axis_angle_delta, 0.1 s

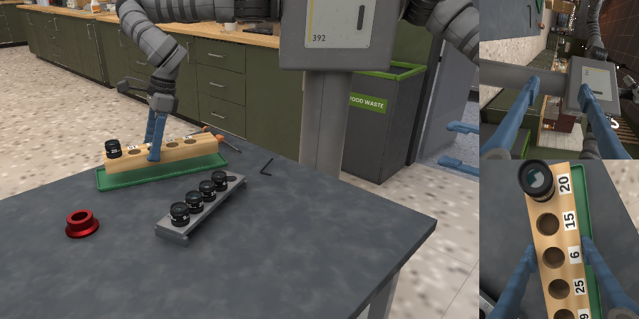R 328 -493 873, 14 -24 -96, -88 -48 0, 67. L 440 205 960, -66 -75 -1, 0 -1 100, 64. Camera 1164 -168 1281, -89 -9 -46, -10 100 -1

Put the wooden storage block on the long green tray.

right position: -0.9 -0.8 -0.2; rotation: -0.71 -0.07 -0.70 0.7; gripper: 5.7
left position: 0.0 0.0 0.0; rotation: 0.03 -0.09 -1.00 0.1
